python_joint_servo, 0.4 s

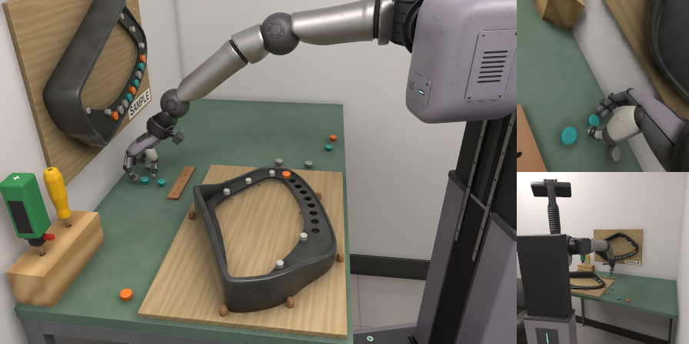R joints 87 23 25 39 -14 -17 -23, 673 -270 25, -1 0 -100, 100 7 0, 26, tips 12 20 105, 20 59 105, 5 59 105, -8 34 56. Torso joints 807. Base. Camera 516 745 583, -11 -86 -49, -99 14 -1
arm.servo_j([1.519, 0.397, 0.441, 0.672, -0.245, -0.296, -0.395])
arm.gripper.move(0.026)
arm.move_thumb(0.012, 0.020, 0.105)
arm.move_index(0.020, 0.059, 0.105)
arm.move_middle(0.005, 0.059, 0.105)
arm.move_ring(-0.008, 0.034, 0.056)
torso.move(0.807)
base.move(0.000, 0.000, 0.000)

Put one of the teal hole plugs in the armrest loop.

arm.servo_j([1.474, 0.389, 0.467, 0.620, -0.239, -0.304, -0.416])
arm.gripper.move(0.027)
arm.move_ring(-0.008, 0.034, 0.055)
